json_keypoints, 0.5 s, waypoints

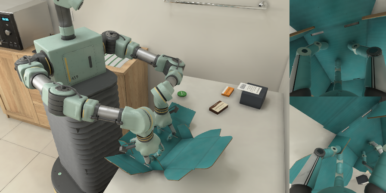R 627 -20 80, -5 23 -97, -53 82 22, 69, tips 0 1 143, 97 56 127, -8 12 144. L 514 138 17, 0 0 -100, 89 45 0, 56, tips 0 36 146, 31 -18 146, -32 -18 146. Base. Camera 1152 -484 848, -64 53 -56, 65 76 -3
{"right": {"points": [633.1, -48.3, 196.6, 651.0, -56.7, 70.1, 603.6, 16.4, 90.1], "thumb": [0.0, 0.8, 143.2], "index": [97.4, 56.4, 126.9], "middle": [-8.3, 12.2, 143.8]}, "left": {"points": [514.3, 137.9, 137.4, 548.2, 154.6, 17.3, 479.9, 120.4, 17.6], "thumb": [0.0, 36.4, 146.1], "index": [30.6, -17.7, 146.4], "middle": [-32.1, -18.0, 146.4]}, "base": [0.0, 0.0, 0.000]}

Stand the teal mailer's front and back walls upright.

{"right": {"points": [595.3, -48.0, 184.3, 600.7, -59.0, 56.9, 560.2, 16.5, 79.6], "thumb": [0.0, 13.0, 134.4], "index": [97.6, 56.1, 127.0], "middle": [0.4, -1.5, 137.0]}, "left": {"points": [511.5, 138.7, 122.9, 554.6, 160.2, 3.1, 469.3, 117.2, 2.8], "index": [45.7, -31.9, 149.6], "middle": [-41.0, -18.0, 148.7]}}
